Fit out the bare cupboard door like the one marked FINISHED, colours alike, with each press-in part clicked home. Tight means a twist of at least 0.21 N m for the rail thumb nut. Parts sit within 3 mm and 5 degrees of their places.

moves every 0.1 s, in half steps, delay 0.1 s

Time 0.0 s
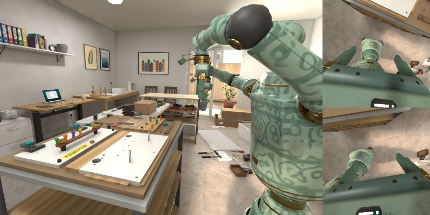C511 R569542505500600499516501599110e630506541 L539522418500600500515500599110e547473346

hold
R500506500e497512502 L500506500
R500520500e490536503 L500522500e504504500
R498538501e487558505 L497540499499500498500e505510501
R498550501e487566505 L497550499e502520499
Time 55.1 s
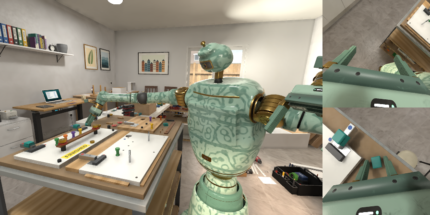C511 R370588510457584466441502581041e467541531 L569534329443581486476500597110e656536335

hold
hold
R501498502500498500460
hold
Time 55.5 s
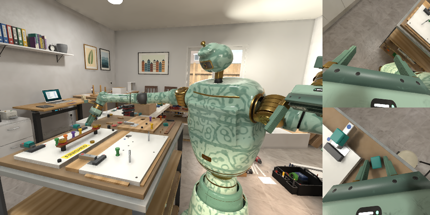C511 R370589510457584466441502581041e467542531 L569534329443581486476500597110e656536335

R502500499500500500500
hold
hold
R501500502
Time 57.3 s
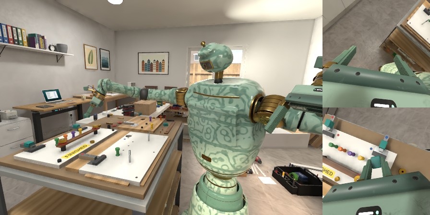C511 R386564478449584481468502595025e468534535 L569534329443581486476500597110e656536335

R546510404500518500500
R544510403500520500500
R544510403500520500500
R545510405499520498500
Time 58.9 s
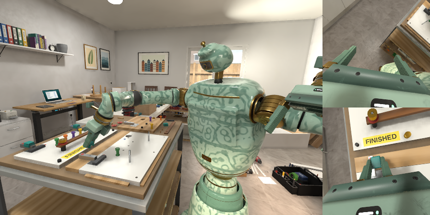C511 R426575398451586511523501597025e460532468 L569534329443581486476500597110e656536335

R513516474498506501500
hold
hold
hold
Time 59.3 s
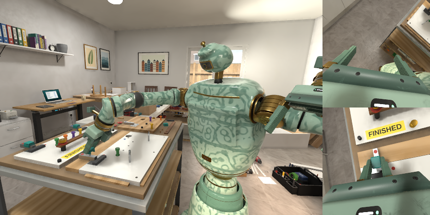C511 R428578394451586512527501596025e464533459 L569534329443581486476500597110e656536335

R501508502
R502516503
R502518503
R501514502
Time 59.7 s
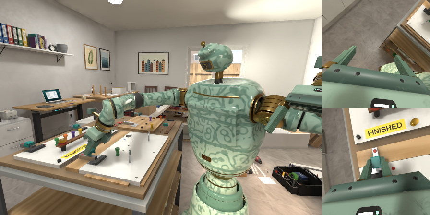C511 R429580394451586512527502596025e463534460 L569534329443581486476500597110e656536335

R500514500
R500514500
R501510502
hold
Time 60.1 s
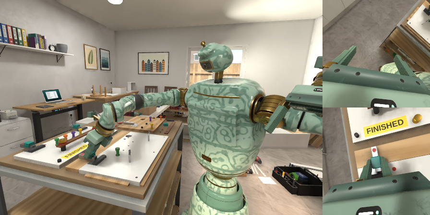C511 R428583394451586512527501596025e464536460 L569534329443581486476500597110e656536335

hold
R499510503
R497516502
R495522503501500497500
R495526503
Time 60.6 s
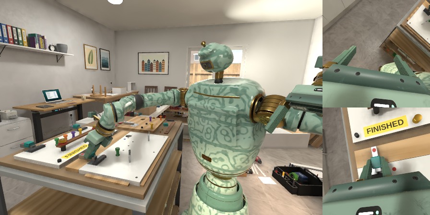C511 R428583394450586512527502596025e463537460 L570534329443581486476500597110e656536335

R495528503
hold
hold
R499510503
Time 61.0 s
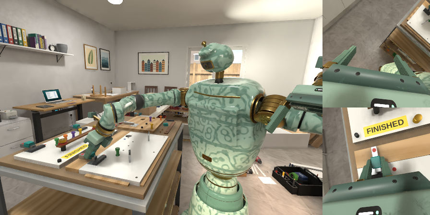C511 R428583394450586512527502596025e464537460 L570534329443581486476500597110e656536335

R501498502
R501494502
R501494502
hold
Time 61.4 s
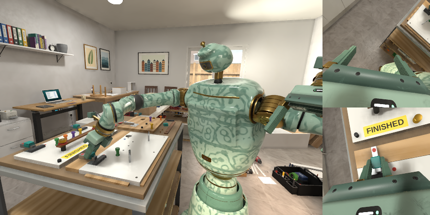C511 R428583394451586512527501596025e463536460 L569534329443581486476500597110e656537335

hold
R501494502499500498512
hold
hold
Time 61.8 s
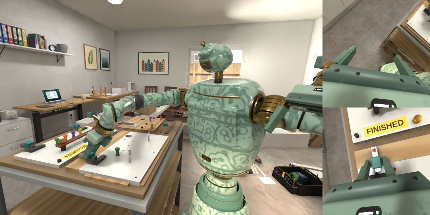C511 R428583394451586512527502596037e463536460 L569534329443581486476500597110e656536335

hold
R502496499
R503472501499496498500
R501444506500490496500
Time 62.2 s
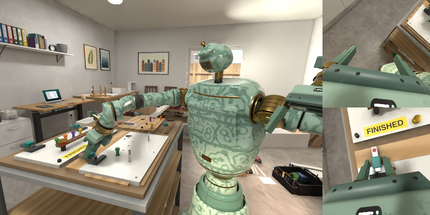C511 R428582394451587512526501596037e463536460 L569534329443581486476500597110e656536335

R496434530500480493500
R493442557498470489500
R487466581496466486500
R487490593498464485500
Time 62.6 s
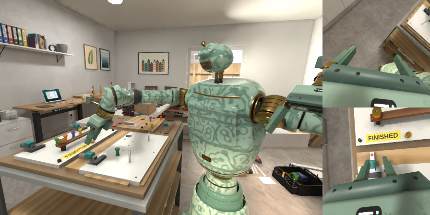C511 R427569402455589502510502599037e460531469 L569534329443581486476500597110e656536335

R487504598501464486500
R488506599503464485500
R488506599503464485500
R489506601503464485500
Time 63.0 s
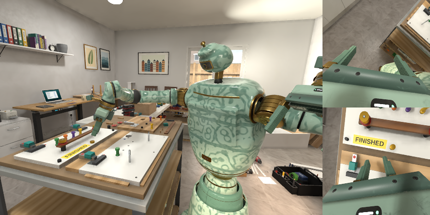C511 R423569422464593491484503599037e456534494 L569534329443581486476500597110e656537335

R489508601505466485500
R489508601505466485500
R488506599506464487500
R488504599506464487500
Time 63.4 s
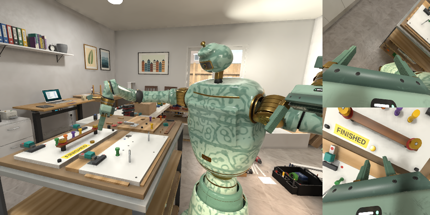C511 R420570442476596486459504591037e459536514 L569534329443581486476500597110e656536335

R489504601509464488500
R488506604509464488500
R487506602509464488500
R487504602510464490500
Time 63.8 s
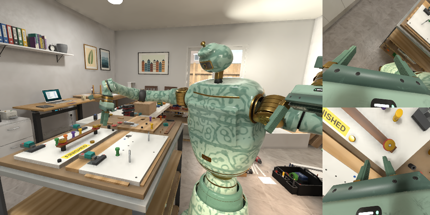C511 R417571464487598486437503578037e464536528 L569534329443581486476500597110e656536335

R488504604513464490500
R488508604513464490500
R487514602511464491500
R488522595512466493500
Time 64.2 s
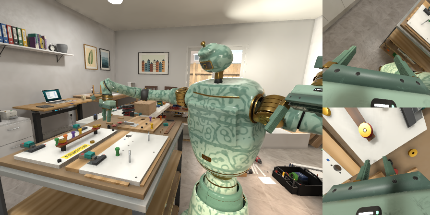C511 R414572485496600491419502559037e469535536 L569534329443581486476500597110e656536335

R491532572512472493500
R494538545510478497500
R498526520506486499500
hold
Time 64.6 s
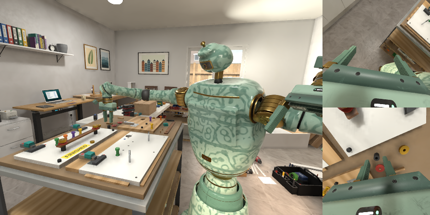C511 R412579498501600497409502542037e472536539 L569534329443581486476500597110e656536335

R503500501
hold
R500502500
R502514499
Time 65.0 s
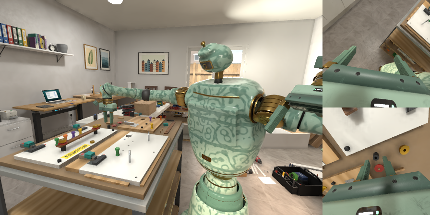C511 R412580499501600498409501541037e472536540 L569534329443581486476500597110e656536335

R502528496
R502534499
R500532500
R501522502
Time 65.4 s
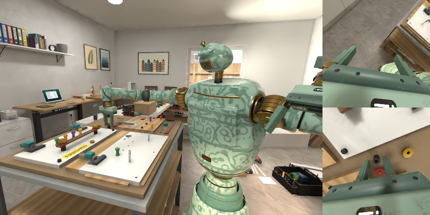C511 R412586498501600498409501542037e472537540 L569534329443581486476500597110e656536335

R500514500
hold
R500500500
hold
